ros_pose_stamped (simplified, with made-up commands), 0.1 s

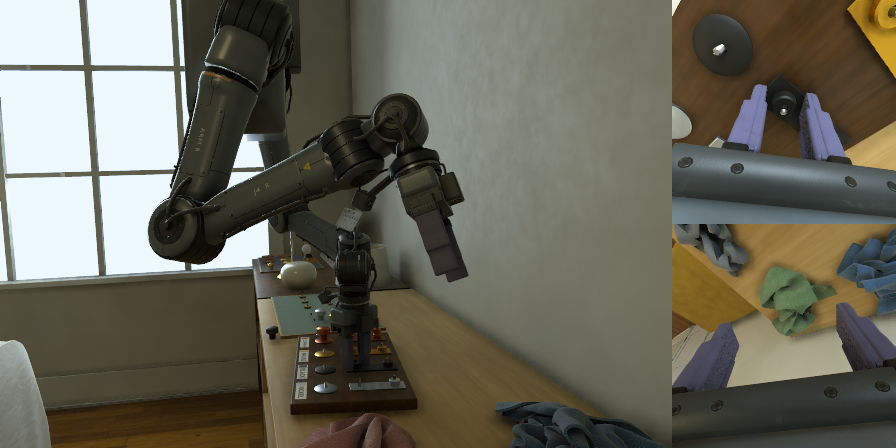R 285 -480 327, 21 -39 -90, 42 86 -27, 94. L 221 -24 42, 0 0 -100, 87 50 1, 34. Base. Camera 77 -1115 448, 10 99 -9, 99 -10 -3
right_pose: {position: {x: 0.2847, y: -0.4801, z: 0.3268}, orientation: {x: 0.196, y: 0.954, z: -0.174, w: 0.145}}
right_gripper: {position: 0.0940}
left_pose: {position: {x: 0.2208, y: -0.0240, z: 0.0416}, orientation: {x: 0.500, y: 0.866, z: 0.003, w: 0.001}}
left_gripper: {position: 0.0336}
base: {forward: 0.0000, left: 0.0000, turn_left: 0.000}

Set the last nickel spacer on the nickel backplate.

right_pose: {position: {x: 0.2846, y: -0.4801, z: 0.3269}, orientation: {x: 0.196, y: 0.954, z: -0.173, w: 0.146}}
left_pose: {position: {x: 0.2211, y: -0.0226, z: 0.0616}, orientation: {x: 0.496, y: 0.868, z: 0.003, w: 0.001}}
